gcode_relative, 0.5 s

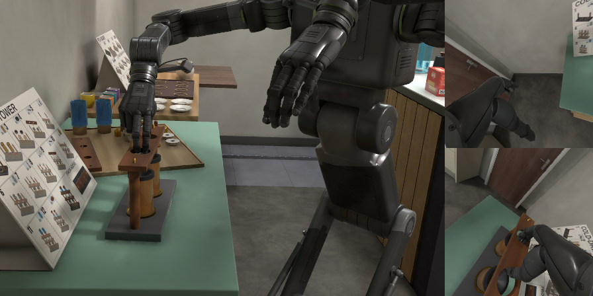R 471 -234 174, 1 0 -100, 73 68 0, 60, tips 15 10 124, 24 84 125, 6 84 125, -10 43 56, -22 41 51. L 512 200 344, 0 0 -100, -100 0 0, 96, tips 15 12 123, 21 -106 124, 4 -106 125, -13 -107 122, -28 -104 102. Base. Camera 1140 632 528, -70 -65 -31, -69 72 4

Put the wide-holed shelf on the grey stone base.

T1 G91 G1 X0.5 Y0.6 Z1.2 A0.0 B0.0 C0.0 S67.6
T1 M100 (thumb) -2.2 -36.1 6.4
T1 M100 (index) 0.7 19.5 2.4
T1 M100 (middle) 0.4 19.5 3.6
